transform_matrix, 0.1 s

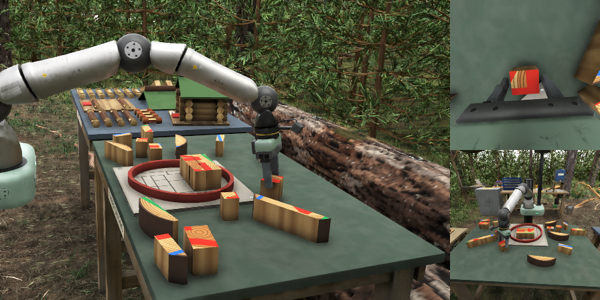R 756 -174 58, 13 -11 -99, -65 -76 0, 71. Base. Camera 170 -1289 497, 35 89 -28, 93 -36 4
matrix: 0.750 -0.649 0.132 0.756 -0.639 -0.761 -0.111 -0.174 0.172 -0.002 -0.985 0.058; gripper: 0.071
base: 0.000 0.000 0.000

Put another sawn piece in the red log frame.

matrix: 0.751 -0.647 0.132 0.756 -0.637 -0.763 -0.110 -0.174 0.172 -0.002 -0.985 0.058; gripper: 0.049
